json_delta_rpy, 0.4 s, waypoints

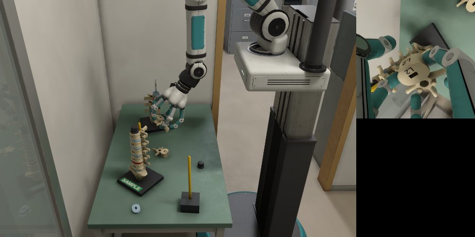R 476 100 993, 56 13 -82, -63 71 -31, 93, tips 0 -55 147, 28 -9 148, 32 44 147, -32 44 147, -28 -9 148. Base. Camera 396 1250 1679, 1 -86 -51, -100 -1 0

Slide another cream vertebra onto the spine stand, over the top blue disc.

{"arm": {"position": {"x": 50.2, "y": -81.4, "z": 71.3}, "rotation": {"roll": 12.2, "pitch": 1.1, "yaw": -27.7}, "thumb": {"thumb_x": 0.0, "thumb_y": 0.3, "thumb_z": 0.0}, "index": {"index_x": -17.5, "index_y": 0.9, "index_z": -7.0}, "middle": {"middle_x": 0.1, "middle_y": 0.4, "middle_z": 0.0}, "ring": {"ring_x": -0.1, "ring_y": 0.3, "ring_z": 0.0}, "little": {"little_x": 17.1, "little_y": 0.8, "little_z": -7.0}}, "base": {"forward": -0.2, "left": -0.1, "turn_left": 0.0}}
